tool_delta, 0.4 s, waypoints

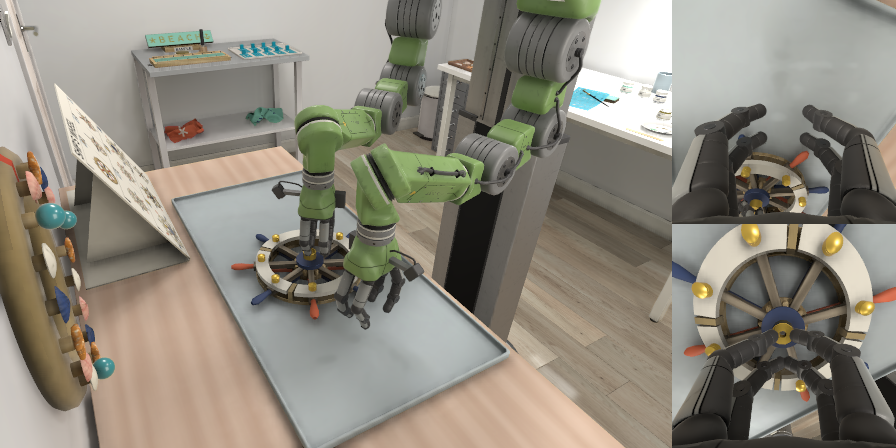R -22 565 799, 0 100 0, 16 0 99, 12, tips 18 -13 145, 18 14 145, -18 5 146, -18 -5 146. L 71 558 611, 0 100 0, -71 0 -70, 40, tips 19 28 147, 18 -28 147, -18 -28 146, -18 28 146. Base. Camera 630, 1 54 84, 100 -3 0

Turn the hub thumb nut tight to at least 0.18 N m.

R507486501500499610488t500516492i500476488m500475484r500526484 L500500500500500500501t499500500i500500500m500500500r500500501 B500500500
